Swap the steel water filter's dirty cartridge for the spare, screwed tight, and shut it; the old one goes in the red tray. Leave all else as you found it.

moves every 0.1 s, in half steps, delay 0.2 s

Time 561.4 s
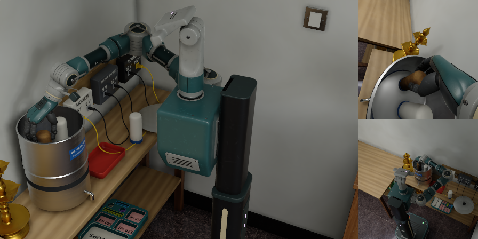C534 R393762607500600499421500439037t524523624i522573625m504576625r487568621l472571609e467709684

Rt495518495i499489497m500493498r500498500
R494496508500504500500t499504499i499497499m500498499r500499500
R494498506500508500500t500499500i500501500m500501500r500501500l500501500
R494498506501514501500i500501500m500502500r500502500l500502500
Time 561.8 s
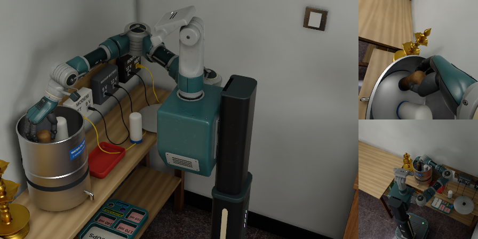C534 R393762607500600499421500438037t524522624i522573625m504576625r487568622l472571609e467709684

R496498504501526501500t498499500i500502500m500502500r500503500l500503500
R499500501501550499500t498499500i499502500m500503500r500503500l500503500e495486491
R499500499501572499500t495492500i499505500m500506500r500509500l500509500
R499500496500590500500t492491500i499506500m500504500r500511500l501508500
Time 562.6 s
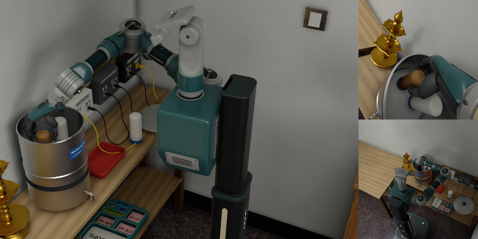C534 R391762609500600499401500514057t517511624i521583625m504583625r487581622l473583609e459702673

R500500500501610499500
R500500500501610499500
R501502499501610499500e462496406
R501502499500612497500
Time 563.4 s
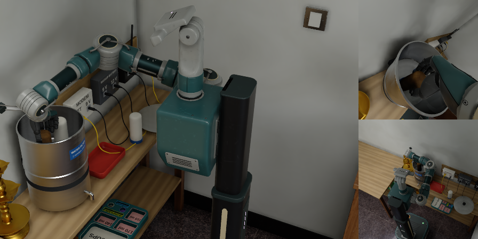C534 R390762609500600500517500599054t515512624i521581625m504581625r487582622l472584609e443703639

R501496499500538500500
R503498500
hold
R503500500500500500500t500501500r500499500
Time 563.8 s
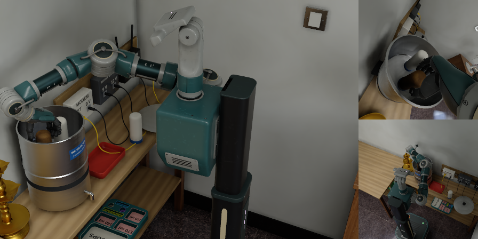C534 R390762609500600500559500581054t515512624i521581625m504581625r487582622l472584609e443701632

R501500499500498500500t500505500i500495500m500495500r500495500l500495500
R501500499500496500500l500491500
R503500500500494500500t500505500i500495500m500495500r500495500l500496500
R503500500500492500500t500504500i500495500m500495500r500495500l500496500
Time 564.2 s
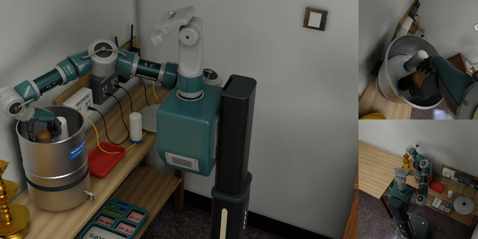C534 R391762609501600500559500581049t515514624i521579626m504579625r487579622l472581610e443701632

R503498500500488500500t500501500i500499500m500499500r500494500l500496500e498506507
R501498499500480500500t501515498i500493499m500497499e500510514
R501498499500454500500t501528493i500487497m501494498e501516533
R503494497501420501500t502535489i499483496m501491497e506510552
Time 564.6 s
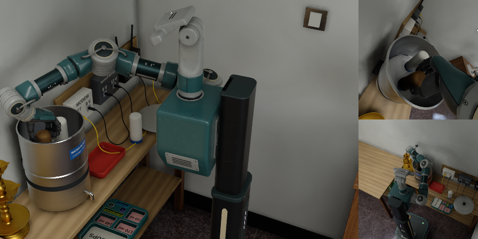C534 R391762609501600500553500585045t516516625i521575626m504576626r487572622l472575610e443702634

R503492497500400503500i499483496m501490497e514500567
R503492497499392501500t501533490i499481496m500488497r500498500l500497500e526466564
R503492500499392501500t501531491i499482496e533452566
R503492500499392501500t500527493i499484497m501489498e537464576
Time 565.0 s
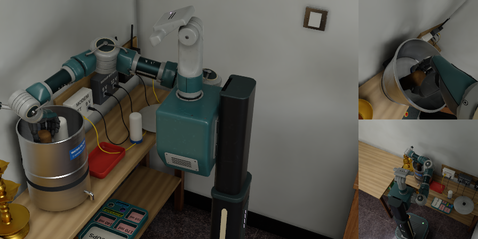C534 R390762608500600500498500600041t517520624i521575625m504577625r487571622l472573610e446700646

R503492500499392501500t499522494i500487497m501492498e539490587
R504492501499390501500t498517496i500490498m501494498e544502591
R504492501500390503500t498513498i500493499m501495499
R504492501500392503500t497511498i499494499
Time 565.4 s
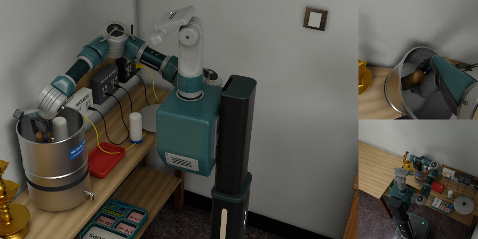C534 R391762608500600500428500569041t517519624i521574625m504576625r487569622l472571610e454697662

R504492501499394501500i499495499m500496499
R503494503499398501500t497513498i499494499m500495499
R501494504499404501500t497517496i499491498m500494498
R501492504499410501500t497519496i499490498m500493498
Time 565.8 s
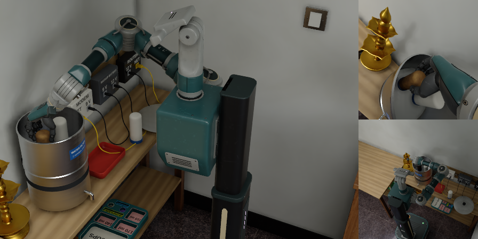C534 R392762608500600500400500499042t517518625i521575626m504576626r487569622l472571610e463701678

R500492506499418501500i499489498
R499492504499444501500t497519496m500492498
R497492503499476501500i499488498
hold
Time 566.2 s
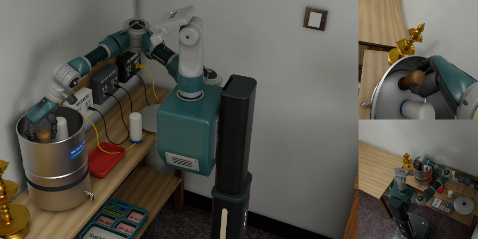C534 R392761608500600500419500442042t517519624i521575626m504576626r487569622l472571610e467707684

Rm501492498
Rt497516497i500490498m501493498
R497496503500504500500t499507499i500496499m500497499
R497498503500506500500t500499500i500501500m499500500
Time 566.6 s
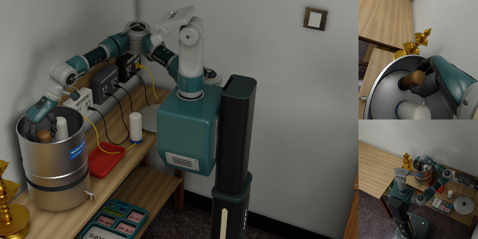C534 R392761608500600500422500437042t517519624i521575626m504576626r487569622l472571610e467708684

R497500503500512500500t500499500i499501500m499501500r500501500l500501500
R497500503500518500500t500498500i499502500m500502500r500503500l500503500
R499500499500538500500t499498500i499502500m500503500r500504500l500504500
R499500496500562500500t499495500i500503500m500504500r500506500l500506500e490478484
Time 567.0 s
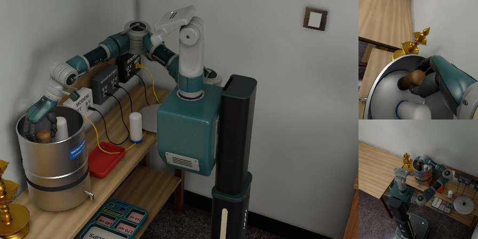C534 R392761608500600500419499442045t518517625i522577626m503578626r487570622l472571610e467707684

R500498494500580500500t499495500i500504500r500510500l501509500
R500500494501594499500t499497500i500503500l501508500
R499500496501606499500t499499500i500501500l500506500
R497500494500612500500t499500500
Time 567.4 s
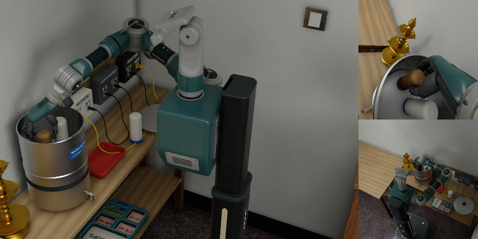C534 R391762609499600500401499484054t516512625i521581626m503582626r487579622l472580610e464702678

R497498497500612500500
R499500499501610499500
R500500500503610497500
R501502499503612497500
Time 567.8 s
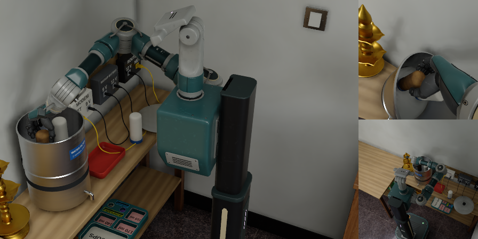C534 R391761609499600499419499559055t516512625i521582626m503582626r487582622l472584610e453698662

R501502499500612497500m501500500
R503502500500612497500
R504500501501610499500e476524429
R506502500501610499500e483498422
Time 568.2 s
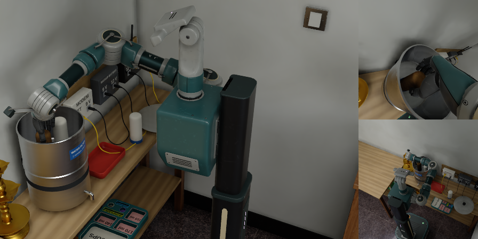C534 R390761609499600500486500599055t516512625i521582626m504582626r487582622l472584610e445703645

R503500500501600499500e492484425
R501496499500562500500
R501496499
hold
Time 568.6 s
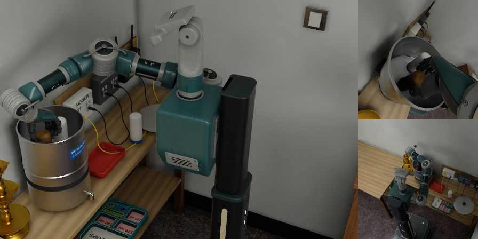C534 R391762609501600501551499586055t516512625i521582626m504582626r487582622l472584610e443702634

hold
hold
Rm500499500r500499500l500501500
R501500499500498500500t499505500i500495500m500495500r500495500l500496500
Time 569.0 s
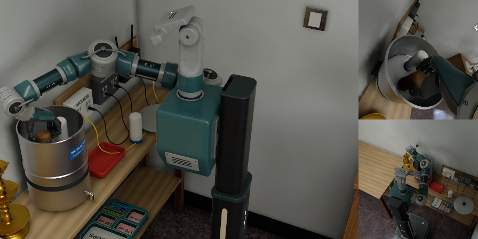C534 R391761609500600500559500581055t516512625i521582626m504582626r487582622l472584610e443702632

R501500499500496500500l501491500
R503500497500494500500t500505500i500495500m500494500r500495500
R504500499501490501500t500504500i500494500m500494500r500495500l500497499
R503500500501484501500t500500499i500498500m500499500l500498499e500502508
R501500499500472500500t500513498i499493499m500497499r500495500l500497500e500510517
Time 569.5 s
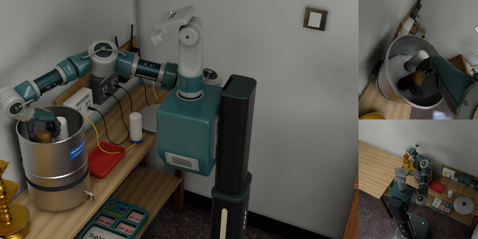C534 R391762609501600500556500583046t515516625i521576626m504577626r487576622l473576610e443701633

R500498497499442499500t501527494i499488497m500494498e504514538
R501492496499410501500t502536489i499482495m500490497e509506558
R503492497500394503500t502533490e518486568
R503492497500392503500i500481495m501487496r500497500l500497500e528458564
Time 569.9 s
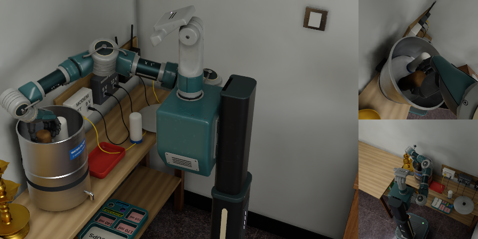C534 R390762609501600500528500596042t516519624i521574626m504576626r487571622l473573609e444703640

R504492499500394500500t501530492i500482496m501488497e534456567
R504492499500394500500t500526493i499484497m501489497e537478578
R503492500499392501500t500521495i499487497m500491498e541496588
R503492500499392501500t499517496i499490498m500493498
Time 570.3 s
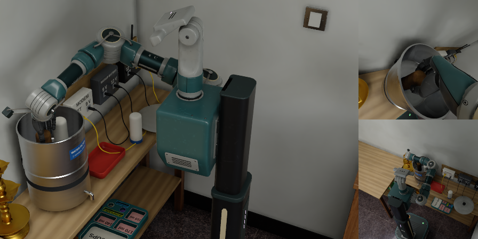C534 R391762608500600501452500588041t516519624i522574625m504576626r487568622l473570609e450696655

R504492501499392501500t498513498i499492499m500494499
R504492501499394501500t498512498i499493499m500495499
R503492503499398501500m500494499
R503492503499400501500t497512498
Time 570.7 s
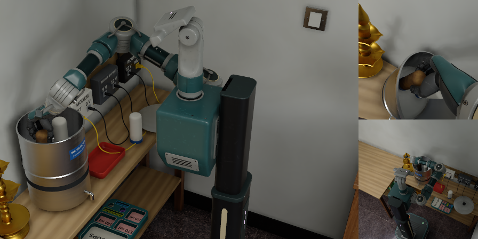C534 R391761608500600501404500528042t516518625i521575626m504576626r487568622l473570609e460698673

R501492504499406501500t497513497i500491498
R501494504497414500500
R499492504497428500500t497514497m501493498
R497492503496458501500t497516497i499489498m501492498
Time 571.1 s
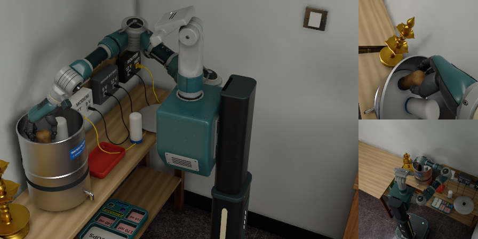C534 R392761608500600501409500459042t516518625i522575626m504576626r487568622l473570609e467705683

Rt497519496i499488498
Rt497520496m500491498
R496492501500502500500t497519496
R496494501t498513498i499492499m500494499
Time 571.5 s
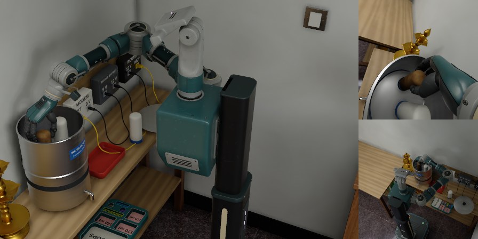C534 R392761608499600499423499437042t516519624i522575626m505576626r487568622l473570609e467709684

R496496501500506500500t499503500i500498500m500499500
R497500503499510499500t500499500i500501500m500501500r500501500l500501500
R497500503499514499500t500499500i500502500m500502500r500502500l500502500
R497500500499526499500t500498500i500502500m500502500r500503500l500503500
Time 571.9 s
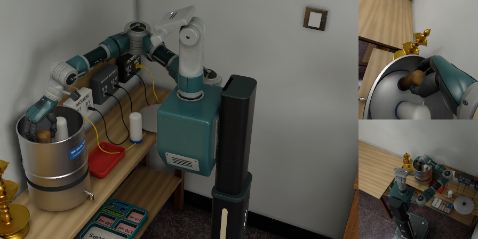C534 R392761608499600500421499439044t516517625i522576626m504577626r487568622l473570609e467708684

R497500497501550499500t499498500i500502500m500503500r500503500l500503500
R499500496501572499500t499494499i499505499m500505499r500508500l500509500e485474478
R500500494501588499500t499496499i499504499m500503499r500511500l500511500
R499500496500600500500t499498500
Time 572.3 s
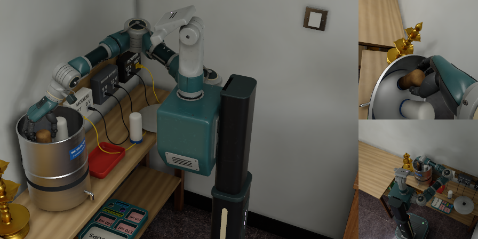C534 R392761609500600500406500467051t516514625i522579626m504581626r487572622l473575610e466704682

R499500496500608500500m500499500
R497498497501610499500i500499500
R497500497501610499500
R499500499501612499500
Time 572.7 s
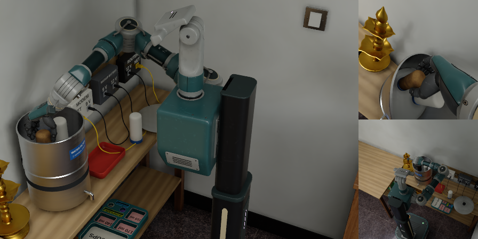C534 R391761609499600499408500540055t515512625i521582625m504582626r487581622l473583609e457699669

R500502500501612499500
R501502499501612496500e461506407
R501502499501612496500e465526417
R503498500501612499500
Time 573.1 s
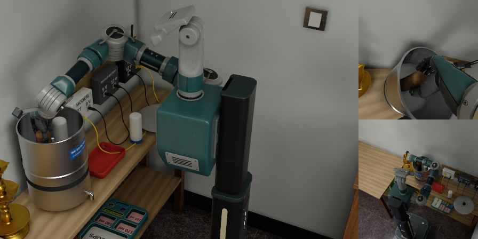C534 R390762609499600500464500593054t515512625i521581625m504581626r487581622l473584609e448700651

R504502501501610499500e479516426
R504502501501610499500e489486419
R503498500501586499500e496482435
R501496499500544500500
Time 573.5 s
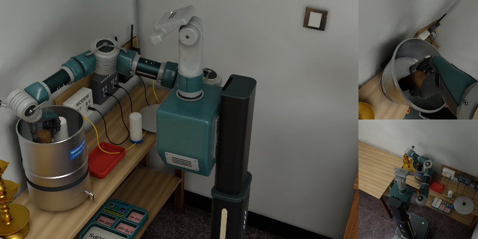C534 R391762609500600500543499590054t515512625i521581625m504581626r487581622l473584609e443702636

hold
hold
hold
hold
